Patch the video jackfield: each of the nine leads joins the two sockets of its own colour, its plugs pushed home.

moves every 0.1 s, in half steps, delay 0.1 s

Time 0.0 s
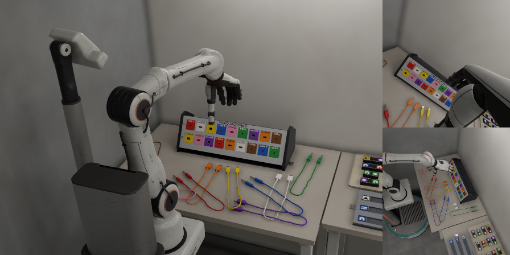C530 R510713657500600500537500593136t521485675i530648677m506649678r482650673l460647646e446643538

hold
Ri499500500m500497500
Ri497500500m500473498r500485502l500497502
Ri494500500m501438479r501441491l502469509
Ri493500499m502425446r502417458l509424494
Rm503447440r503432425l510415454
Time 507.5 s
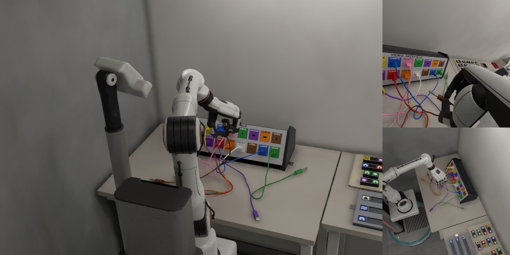C530 R517737645499600495597502526000t524552655i526579657m509562594r486559583l469558576e482663533

R549560536480550497500
R545568541482546496500
R543574541484542497500t504522488i503479486m500500499r500501499
R538572537486536497500
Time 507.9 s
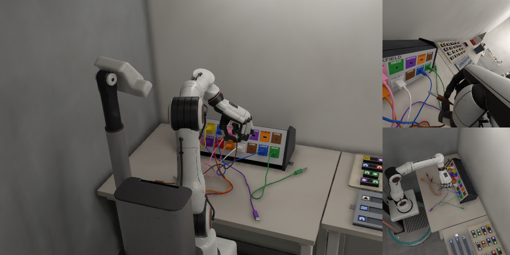C530 R529752654496598481598501482000t525552655i528579657m509563593r486560583l470558575e486666571

R533564533489530496500t504523487i503478485m500500498l500501499
R523546525492520497500
R512524515496510499500t504524486i504477484r500500499
R504508506
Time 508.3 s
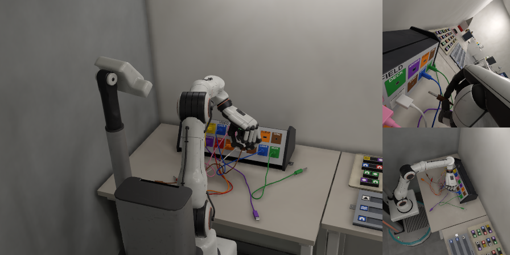C530 R535764660493596475593497463000t525552655i527579657m509563591r486560582l469559574e489672586

Rt505525486i505476484m500500499r499500499l500500499
Rt504522488i504478486r499501498
R501498498t504518491i504482489m500501497r500501497l500501498
Rt504514493i503486491m500501497r500501497l500501498
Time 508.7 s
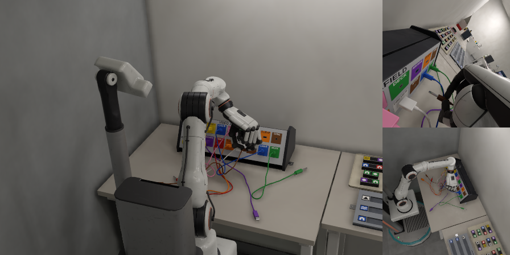C530 R535765661493596474592497462000t524552655i526579657m509563590r485561580l469559573e490673588

R507504511501498503500t503513494i502487492m500501498
R513510524500498506500r500501500l501500500
R517514531499498508500
R517514531499498508500
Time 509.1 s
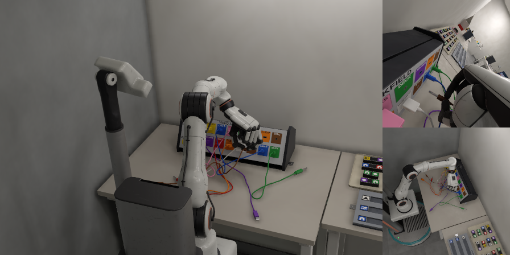C530 R537766665490596474593499463000t525552655i526579657m509565587r486561579l468560571e492676593

R510508519500498506500t503516492i503485490m500500501
Rt504518491i504482489r499500500
hold
Rt503514493i503486492r499500499
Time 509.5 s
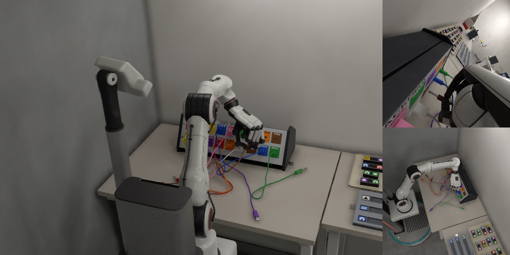C530 R539768669487595473593502464000t525552655i526579657m509565588r486561579l469560572e493678595

Rt503513494i503487493
hold
R502500501i502487492
R505504504
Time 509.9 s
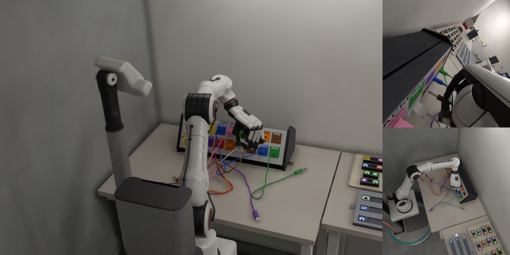C530 R539768668487596473593502464000t525552655i527579657m509565588r485561579l468560572e493678595

R506506506502500501500
R506506508
R506504506
R503504503
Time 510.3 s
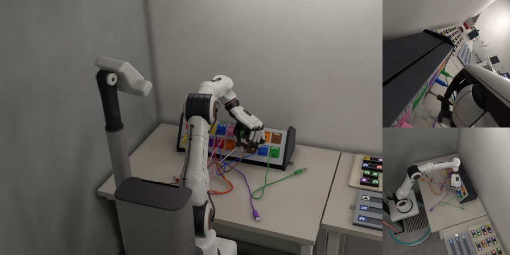C530 R540769670487596474593503464000t525552655i526579657m509565588r485561579l468560572e494679597

R502500501
hold
hold
R502500501
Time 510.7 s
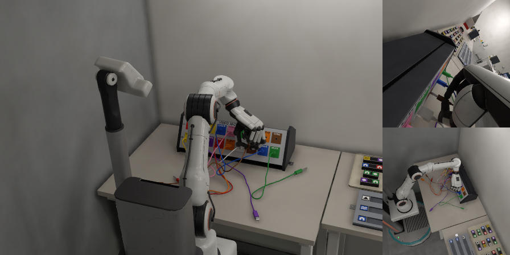C530 R540770671487596474593503464000t525552655i526579657m509565588r485561579l468560572e494680597

R503500503
R504502506
R504504508
R504504508
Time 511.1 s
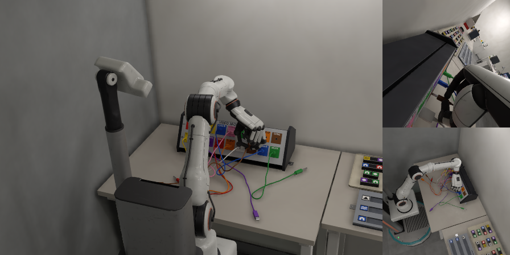C530 R541771672487596474593503464000t525552655i526579657m509565588r485561579l468560572e494681599

R504504508t503516492i503485490r500500501
Rt504518491i504482489
Rt504521489i505480487
Rt504524487i505478485
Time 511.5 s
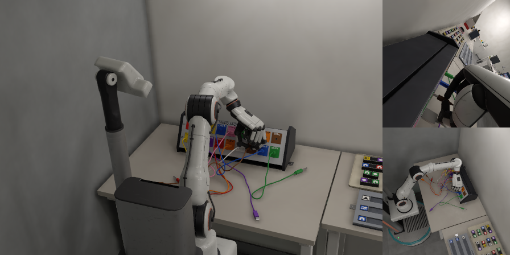C530 R541772673487596474593503464000t525552655i526579657m509565588r485561579l469560572e495682600

Rt505526485i506475483
Rt504521489i505480487
Rt501507497i501493496
R500498500t500499500i500501500l500500501
Rt500498500l500500501
Rt500497500i500502500l500500499
Rt500497500i499503500l500500499
